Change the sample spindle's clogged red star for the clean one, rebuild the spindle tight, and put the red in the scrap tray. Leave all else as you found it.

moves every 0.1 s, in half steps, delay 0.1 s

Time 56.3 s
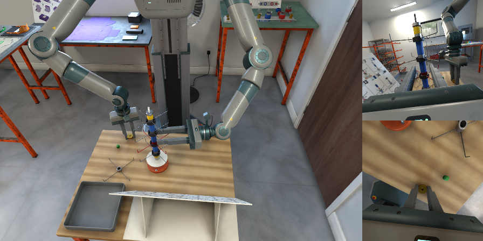C545 R429722446500600500404500473029e364602462 L471675404400500490490500600046e578624467

L487496500
L473496501
L462496500
L462498500
L473498501
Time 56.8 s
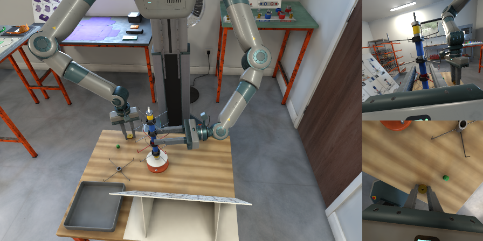C545 R429722446500600500404500473029e364602462 L467675404400500490490500600046e574625466

L486498501
hold
R500498503500500500516 L501498502499500498460
L501498502499500498460
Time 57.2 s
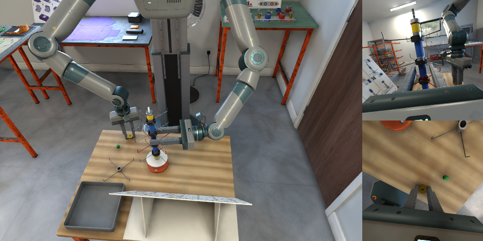C545 R429722446500600500404500473029e364602462 L464675404400500490490500600043e573625466

L501498502500500500473
hold
hold
hold
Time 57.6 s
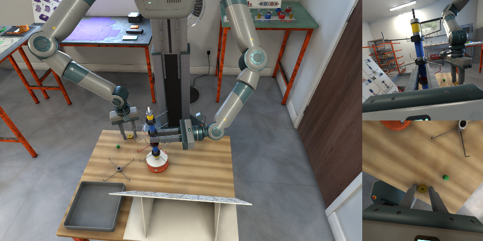C545 R429722446500600500404500473045e364602462 L464675404400500490490500600021e573625465

L500482503
L500462503
L501434502e537466486
L501414502
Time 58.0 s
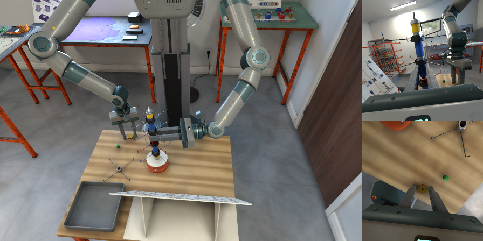C545 R429722446500600500404500473045e364602462 L464668403401500490490500599021e577623465

R501498502 L501400502
R501494502 L501392504
R501472502 L501388504498502501500
R503444500 L501386504e545442479
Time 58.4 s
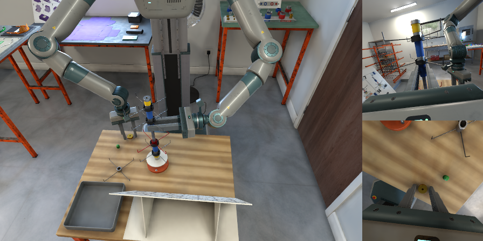C545 R429721446500600500404500473045e363602462 L464653403401501490490500599021e587614463

R513412494496506501500e485456484 L501386504e541440478
R529396492490512500500e489456480 L500386503e537438478
R552394482481520502500 L500390503
R570404475474528503500 L501398502
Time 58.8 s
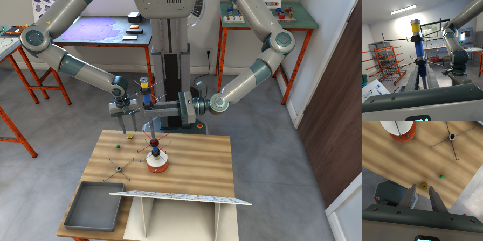C545 R433705444500600494402499479045e361595459 L464634404400501490490500600021e594604459

R585412468471532502500 L506414495
R589414464468534502500 L516426485
R591416463467536503500 L527434470500498500500
R591416463467536503500 L537432457500496500500
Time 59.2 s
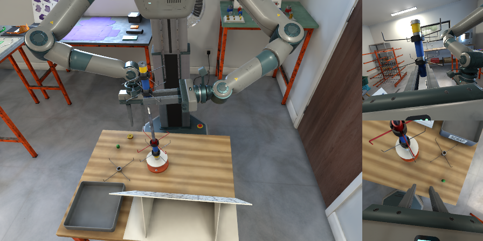C545 R448690439496597477400495499045e371597453 L466620401400500490490500600021e598595457

R591416466467536503500 L547428447500494500500e520444487
R591414466467536503500 L551426442e517442486
R588416463467536503500e625494448 L551424439498494501500e514442486
R582420458467534503500e633460439 L552422438
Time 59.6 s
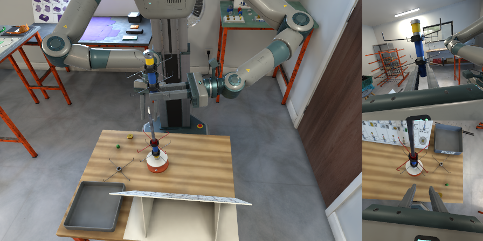C545 R464676432487591461402496522045e390599446 L475608391401500487487500599021e602586456

R564436446470530504500e621434439 L551422436500494500500
R544456437474526503500e598426450 L551422439500494500500
R516484418481520502500e556442468 L551422439500494500500
R492506407487514500500 L548422438500494500500
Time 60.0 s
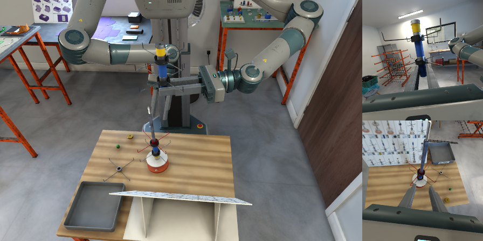C545 R473668419477583449408499539045e408588437 L486594379401500484484500599021e605575454

R476520409492508499500 L547420437500494500500
R470526424 L545422438
R478518453 L545424441498494501500
L544430447
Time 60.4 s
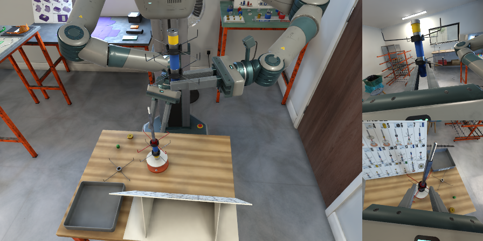C545 R469672407476582448409500541045e407586437 L494581368402500481481500598021e605567452

L539442456500496500500
R498498501 L529454466500496500500
L513472482
L504484492
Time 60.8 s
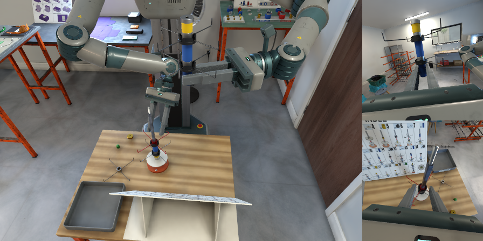C545 R469672407477582447409500541045e406586437 L499574362402500479479500598021e605562451

hold
hold
hold
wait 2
L494498505
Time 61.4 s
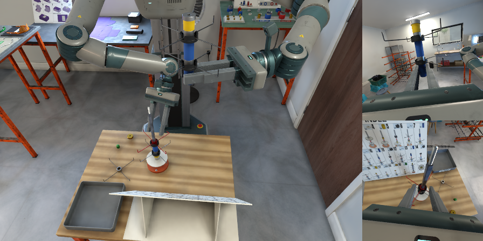C545 R469672407477582447409500541045e406586437 L499574362402500479479500598021e605562451

hold
hold
hold
hold
R492514493
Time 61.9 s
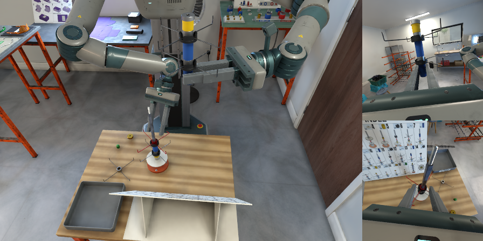C545 R469672407477582447409500541045e406586437 L499574362402500479479500598021e605562451

R488528482
R483540475
R483540473
R488528482
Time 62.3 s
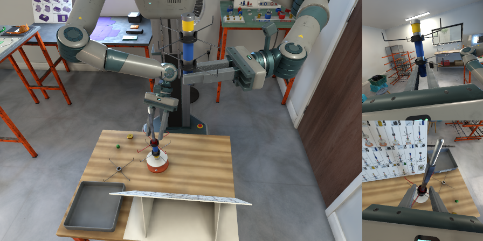C545 R467678403476582448409500541045e406588438 L499574362402500479479500598021e604562451

R494514492
hold
R498498504500500500460
R497498502500500500460
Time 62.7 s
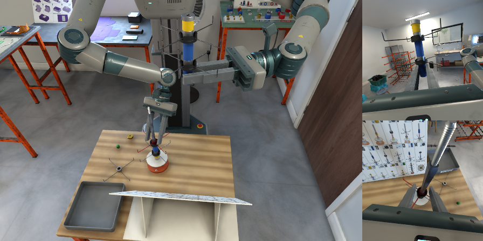C545 R467680402476582448409500541024e405589438 L499574362402500479479500598021e605562451

R498498501500500500461
R498498501
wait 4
R498476501
R498452501
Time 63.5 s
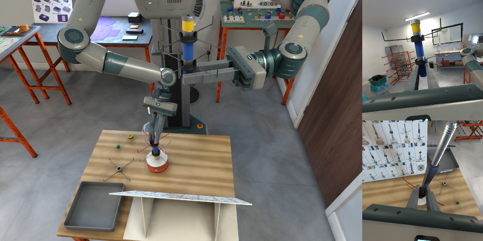C545 R467679402476582448409500541021e405589438 L499574362402500479479500598021e604562451

R498420501
R498400504
R498384504
R497378502
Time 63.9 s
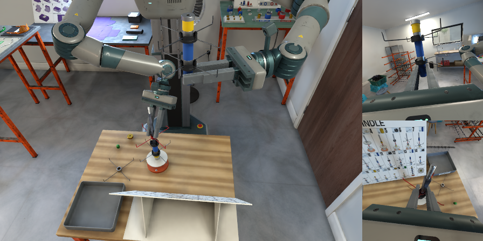C545 R467667402477582447409500541021e403579435 L499574362402500479479500598021e605562451

R497376502
R497376502
R498378501
R498380501
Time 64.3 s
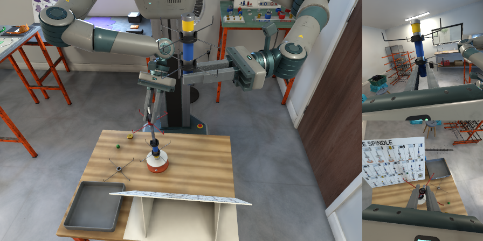C545 R467643402477582448409500541021e400566433 L499574362402500479479500598021e605562451

R497392502
R493410501
R483436491
R470460478500498500500
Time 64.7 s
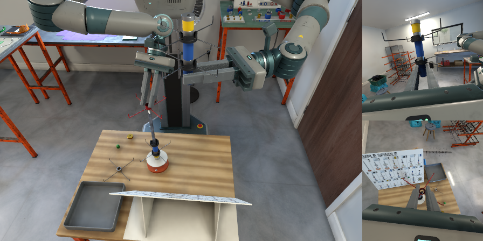C545 R466628401477582448409500541021e398555433 L499574362402500479479500598021e605562451

R449480459
R431490443500496500500
R413496429500496500500
R402498422500494500500
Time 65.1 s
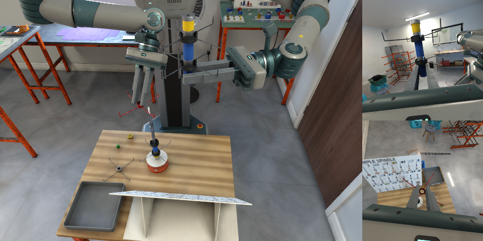C545 R458624393477582448408500540021e388553435 L499574362402500479479500598021e605562451

R397498416497494500500
R396498414497494500500
R396502414497494500500
R397510416500494500500
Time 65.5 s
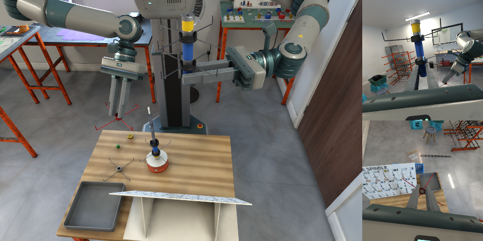C545 R438625376479582447407500536021e374552441 L499574362402500479479500598021e605562451

R401528418500494500500
R408546423499494498500
R417570431497494500500
R428588442497494500500
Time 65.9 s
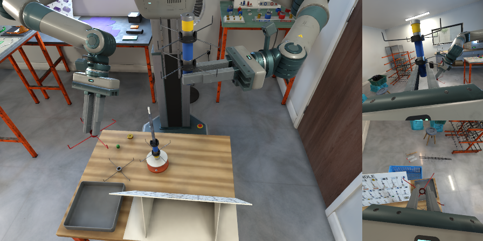C545 R422632362481582446406500533021e367555445 L499574362402500479479500598021e605562451

R444606455498492501500
R457618465
R470628478498494501500
R479632483499494498500
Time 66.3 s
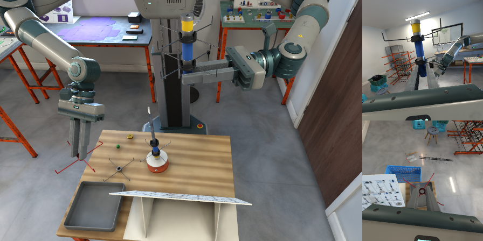C545 R414649355483582446405500530021e367566446 L498574362402500479479500598021e605562451

R486634488499494498500
R487634490499494498500
R489634493
R492634496498496501500
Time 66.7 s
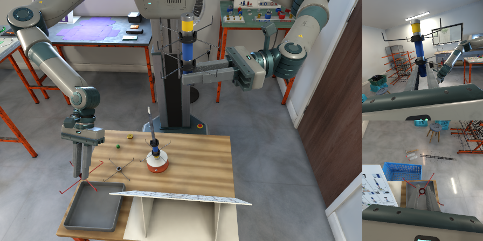C545 R411675351485582445404500526021e371580446 L499574362402500479479500598021e605562451

R496630498498496501500
R500624500
R501604502499498498500
R501582504
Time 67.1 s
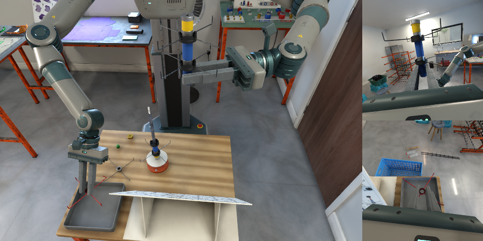C545 R410694350485582445403499525021e380593447 L499574362402500479479500598021e605562451

R504548505
R502522506
hold
hold
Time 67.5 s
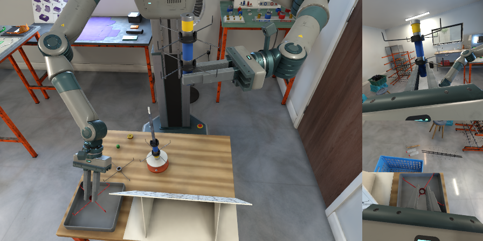C545 R410703350486582444403500524021e383597448 L499574362402500479479500598021e605562451

hold
R502524503
R502548503
R501564504
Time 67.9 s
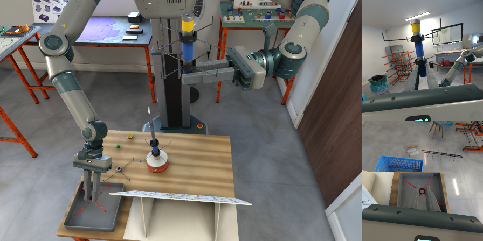C545 R410706351486582445403500524021e386600448 L499574362402500479479500598021e605562451

R501562504
R499552506
R501538504
R500520503
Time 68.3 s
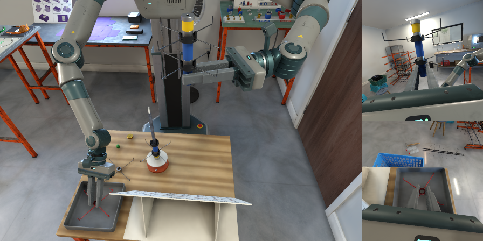C545 R410716351486582444403500524021e393607449 L499574362402500479479500598021e605562451

hold
hold
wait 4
R499496506
hold
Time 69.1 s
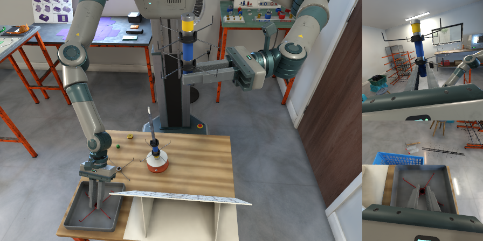C545 R410718351486582444403500524021e395608450 L499574362402500479479500598021e605562451

hold
hold
R501496504500500500524
hold
hold
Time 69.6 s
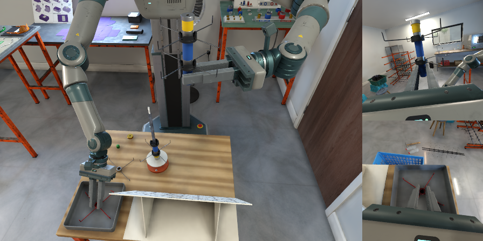C545 R410718351486582444403500524039e394608450 L499574362402500479479500598021e605562451

hold
R501484507
R502460512
R503430520
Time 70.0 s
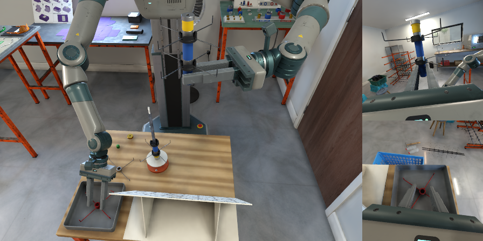C545 R411715351486582444403500524045e392606449 L499574362402500479479500598021e605562451

R505404532500498500500
R511388545500494500500
R516384559500488500500
R523388574500482500500
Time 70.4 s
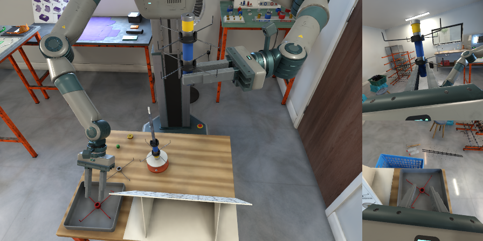C545 R412698357488582443402500522045e375594450 L499574362402500479479500598021e605562451

R528396583502476499500
R531400590502474499500
R532402592502474499500
R532402592501472502500e438436524
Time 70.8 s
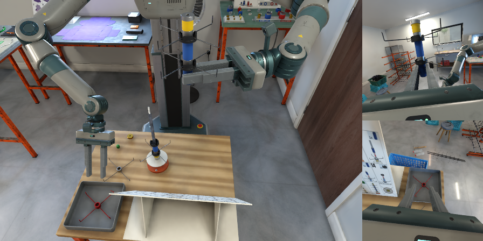C545 R417680372496581442400500508045e360583455 L499574362402500479479500598021e605562451

R534404593501472502500e445436524
R534404593503472500500
R534404593502472499500
R532412592502472499500
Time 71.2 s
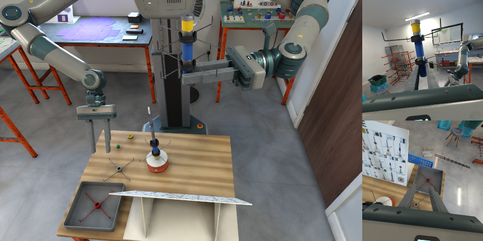C545 R422666385504582442400500493045e350572460 L499574362402500479479500598021e604562451

R528424590500470500500
R523448584501468502500
R516474572503466500500
R507506556502466499500
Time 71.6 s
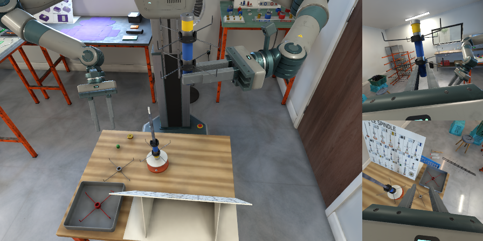C545 R427654401515582444404500473045e342566466 L498574362402500479479500598021e604562451

R497538541502466499500
R487570528500468500500e485516522
R480596513500468500500e494530515
R475616504500470500500e498552517
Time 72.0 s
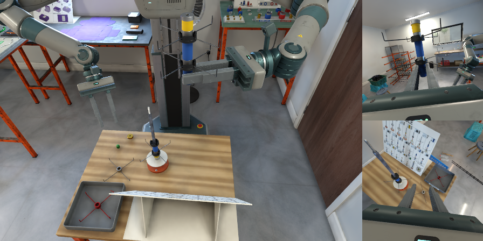C545 R425664406526582449411500455045e339568470 L498574362402500479479500598021e604562451

R472626497500472500500e502570519
R474626493500474500500e510576515
R474626490500474500500e519576508
R483624485499478498500e534572491
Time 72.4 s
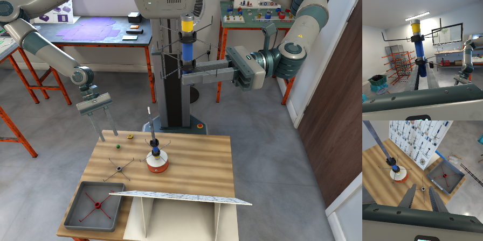C545 R421686405534582454420500440045e340580473 L498574362402500479479500598021e604562451

R495624478499482498500
R509612473
R516592472498494501500
R517564479
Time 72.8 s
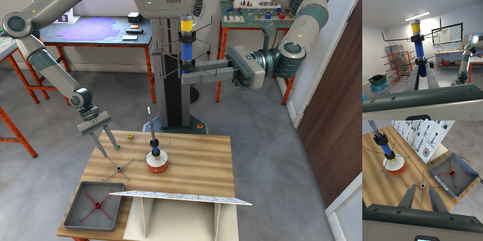C545 R421706400538582457425501434045e348591469 L498574362402500479479500598021e604562451

R512532490
L499496506
R501500502
hold
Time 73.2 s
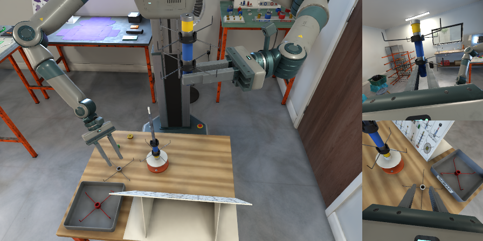C545 R422710399538582457425500434045e351595468 L498574362402500479479500598021e605562451

hold
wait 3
R501498502
hold
hold
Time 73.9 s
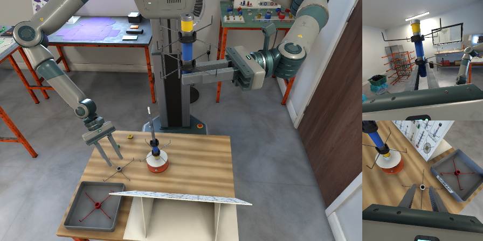C545 R422710399538582457425500434045e351595468 L498574362402500479479500598021e604562451

R505508496
R508516491
R513528487
R516532482
R515532483
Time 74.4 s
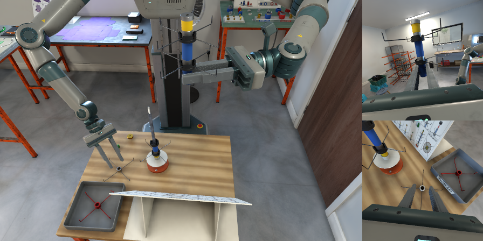C545 R424714397538582457425500434045e355598466 L498574362402500479479500598021e604562451

R513528484
R508518491
hold
R501500502
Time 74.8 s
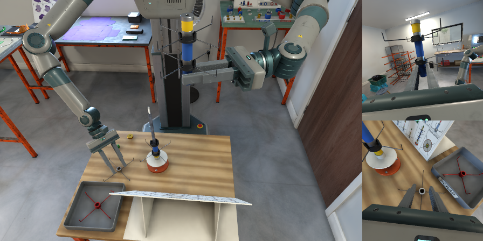C545 R426719394538582457425500434045e360600464 L498574362402500479479500598021e604562451

R500498503500500500460
R500498503500500500460
R500496503500500500471
hold
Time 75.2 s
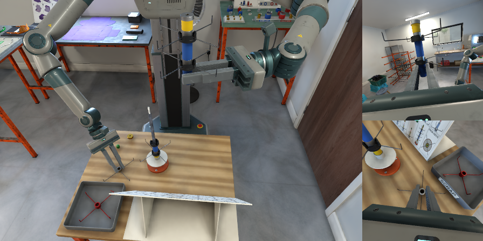C545 R426719394538582457425500434020e360600464 L498574362402500479479500598021e604562451

hold
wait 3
R493486516
R483470534
R474452554
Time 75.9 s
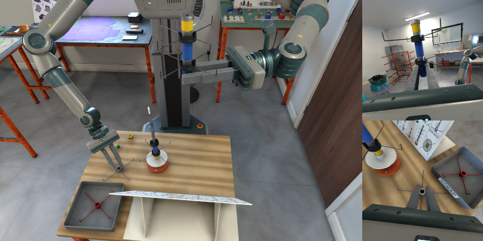C545 R425717395538582457425500434020e357599466 L498574362402500479479500598021e604562451

R472434564
R477416557
R486402547
R498388535500502500500
